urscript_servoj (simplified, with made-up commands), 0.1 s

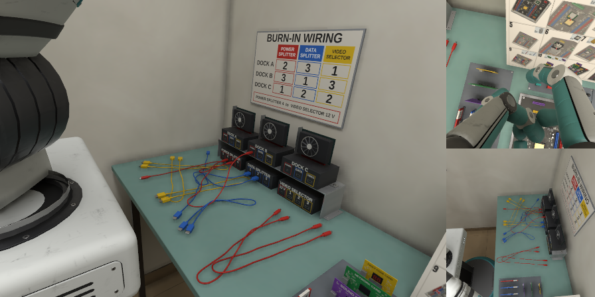R joints 38 31 99 49 36 57, 638 -304 1090, 56 12 -82, -53 -71 -47, 39, tips 0 28 100, 24 -7 147, 16 22 108, -16 22 108, -23 -8 147. Torso joints 780. Base. Camera 111 -305 1305, 56 75 -36, 81 -58 6
servoj([0.6551, 0.5430, 1.7332, 0.8559, 0.6210, 0.9965])
rq_move(192)
set_thumb([0.000, 0.028, 0.100])
set_index([0.024, -0.007, 0.147])
set_middle([0.016, 0.022, 0.108])
set_ring([-0.016, 0.022, 0.108])
set_little([-0.023, -0.008, 0.147])
set_torso([0.780])
set_base([0.000, 0.000, 0.0000])

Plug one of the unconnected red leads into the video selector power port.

servoj([0.6532, 0.5405, 1.7360, 0.8557, 0.6190, 0.9975])
set_index([0.023, -0.007, 0.146])
set_base([0.000, 0.010, 0.0000])
